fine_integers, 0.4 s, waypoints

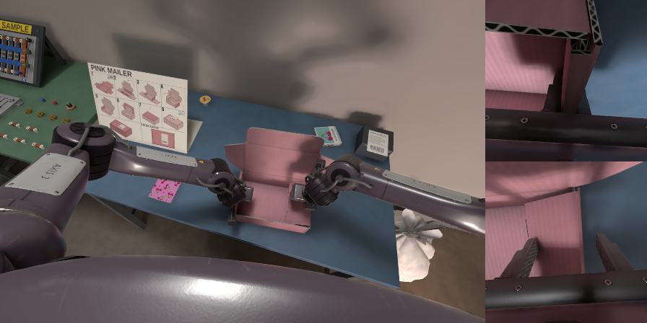R 439 -167 852, 30 -3 -95, -7 -100 1, 76. L 458 63 802, 43 -3 -90, 6 100 0, 9. Base. Head 7 57. Camera 122 7 1544, 53 7 -84, 12 -99 0
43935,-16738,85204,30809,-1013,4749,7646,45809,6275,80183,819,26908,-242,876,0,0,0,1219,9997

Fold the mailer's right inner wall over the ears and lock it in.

44134,-16859,82744,29187,-355,5594,3647,45717,6493,79421,668,27094,-146,0,-8,2,-3,1237,9999
